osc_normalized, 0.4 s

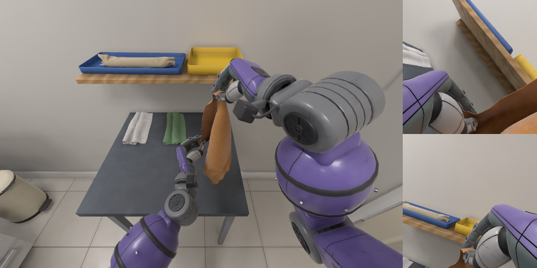R 485 -40 373, 50 42 -76, 83 1 55, 0, tips 15 46 122, 22 56 125, 4 54 124, -13 51 122. L 526 -5 173, 74 -67 0, -67 -74 0, 0, tips 15 -44 122, 20 -56 125, 4 -55 124, -12 -54 122. Base. Head 0 45. Camera 166 0 561, 71 0 -70, 0 -100 0

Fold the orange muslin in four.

[0.000, 0.000, 0.000, 0.000, 0.000, 0.000, 0.99, 0.000, 0.000, 0.000, 0.000, 0.000, 0.000, 0.000, 0.000, 0.000, 0.000, 0.000, 0.000, 0.000, 0.000, 0.000, 0.000, 0.000, 0.000, 1.00, 0.000, 0.000, 0.000, -0.001, 0.011, -0.001, 0.000, 0.013, -0.001, -0.001, 0.009, 0.000, 0.000, 0.000, 0.000, 0.000, 0.000]
